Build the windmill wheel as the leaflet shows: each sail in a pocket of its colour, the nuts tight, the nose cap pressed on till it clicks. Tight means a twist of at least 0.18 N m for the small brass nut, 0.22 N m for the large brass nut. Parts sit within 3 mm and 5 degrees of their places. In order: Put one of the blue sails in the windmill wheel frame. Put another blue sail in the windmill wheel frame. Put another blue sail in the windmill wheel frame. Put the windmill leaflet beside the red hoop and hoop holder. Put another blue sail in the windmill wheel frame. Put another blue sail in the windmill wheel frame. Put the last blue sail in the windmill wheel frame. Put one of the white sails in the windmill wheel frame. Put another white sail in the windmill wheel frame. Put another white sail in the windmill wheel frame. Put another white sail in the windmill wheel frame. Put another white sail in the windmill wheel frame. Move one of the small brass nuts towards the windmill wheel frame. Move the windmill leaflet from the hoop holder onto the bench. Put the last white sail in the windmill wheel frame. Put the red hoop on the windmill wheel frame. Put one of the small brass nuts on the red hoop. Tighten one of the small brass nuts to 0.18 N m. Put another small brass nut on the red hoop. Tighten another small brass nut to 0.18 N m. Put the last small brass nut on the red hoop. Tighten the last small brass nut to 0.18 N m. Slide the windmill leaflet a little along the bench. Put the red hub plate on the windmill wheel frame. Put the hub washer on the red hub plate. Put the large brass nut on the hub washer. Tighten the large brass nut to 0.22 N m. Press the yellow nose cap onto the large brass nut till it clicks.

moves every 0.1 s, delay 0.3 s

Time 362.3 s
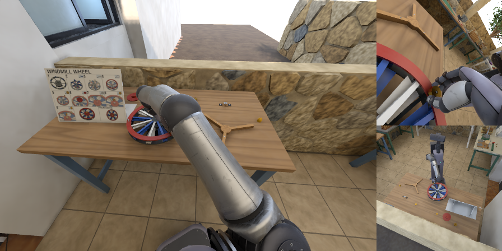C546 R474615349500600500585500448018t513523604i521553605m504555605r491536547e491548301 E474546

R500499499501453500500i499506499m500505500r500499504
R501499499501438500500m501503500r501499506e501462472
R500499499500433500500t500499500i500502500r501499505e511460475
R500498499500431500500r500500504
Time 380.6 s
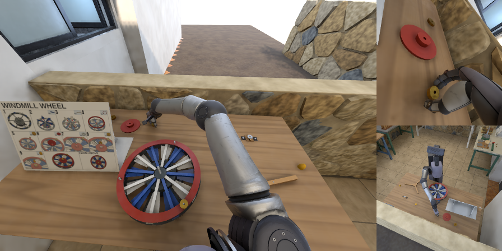C546 R444633380500600500435500576032t513515605i520560605m506561605r492534555e512562316 E474546

Rt499505500i500495500m500496500
Rt499501499i500499500m500496500
Rm500498500
Rt501508498i499496499m500498499
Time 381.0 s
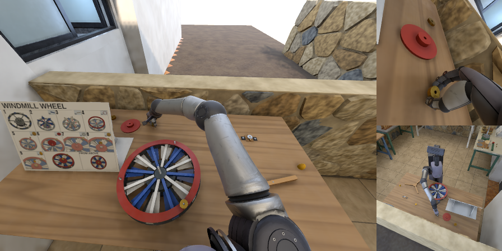C546 R444633380500600500435500576021t513521605i520554606m506556605r492534555e511562316 E474546

R500498499t502515496i499493498m499496498r500500498
R500496499
R500488498t501513497m500495498r500500497
R500476498500499500500
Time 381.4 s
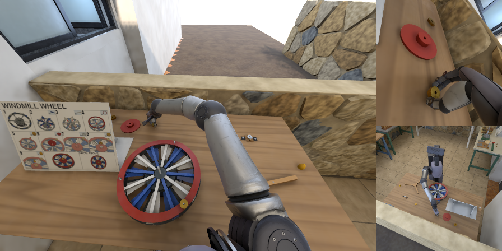C546 R444633380500600500435500576020t512521604i520553605m506554605r492534555e511562316 E474546

R501463496500498500500i498493498m500494498r500500498
R502452492500495500500r500500498
R503446486500491500500t501513497r500500498
R505446477500486500500r500500498
